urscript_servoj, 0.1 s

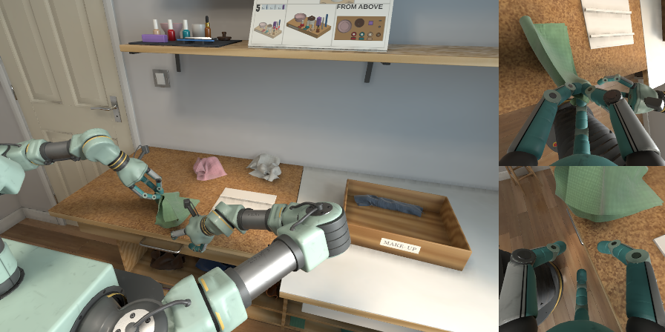R joints 103 46 -118 125 -117 27 -45, 468 -51 34, 28 69 -67, 68 -64 -37, 55, tips 0 -36 146, 31 18 146, -31 18 146. L joints 101 39 -83 114 -116 80 -12, 520 62 155, 37 -44 -82, 26 -80 54, 0, tips 0 6 147, 6 -3 148, -9 -6 149. Torso joints 217. Base. Camera -141 -421 666, 85 22 -47, 25 -97 1
servoj([1.8020, 0.7995, -2.0553, 2.1734, -2.0434, 0.4679, -0.7771]) # right
rq_move(156) # right
set_thumb([0.000, -0.036, 0.146]) # right
set_index([0.031, 0.018, 0.146]) # right
set_middle([-0.031, 0.018, 0.146]) # right
servoj([1.7576, 0.6858, -1.4531, 1.9952, -2.0191, 1.3928, -0.2175]) # left
rq_move(255) # left
set_thumb([0.000, 0.006, 0.147]) # left
set_index([0.006, -0.003, 0.148]) # left
set_middle([-0.009, -0.006, 0.149]) # left
set_torso([0.217])
set_base([0.000, 0.000, 0.0000])

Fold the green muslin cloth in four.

servoj([1.7549, 0.6878, -1.4543, 1.9942, -2.0201, 1.3904, -0.2204]) # left
rq_move(247) # left
set_thumb([0.000, -0.008, 0.140]) # left
set_index([-0.010, 0.006, 0.137]) # left
set_middle([0.010, 0.006, 0.136]) # left
set_base([0.000, 0.000, 0.0002])
